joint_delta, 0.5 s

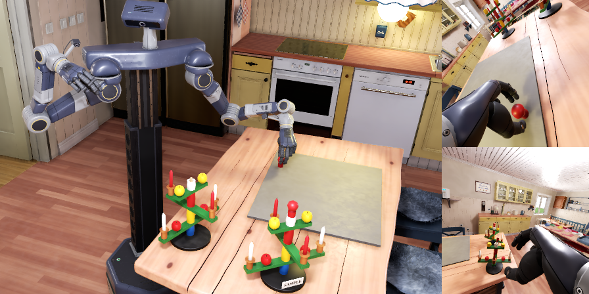R joints 89 75 -19 112 112 -91 32, 338 -302 473, 35 58 -74, 91 0 42, 46, tips 15 16 125, 23 77 126, 6 78 126, -10 40 66, -21 39 59. L joints 93 42 -53 83 67 -89 -52, 381 497 56, -2 -5 -100, -93 36 0, 48, tips 15 -16 124, 24 -78 125, 6 -78 125, -10 -40 66, -22 -39 59. Torso joints 694. Base. Camera 1888 -604 1063, -79 41 -46, 44 90 4

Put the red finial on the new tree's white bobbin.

R500500500500500500500501t500500500m500500500r500501499l500501499 L500496499496497504494489t500492500i500508500m500508500r500500500l500500499 B500500500
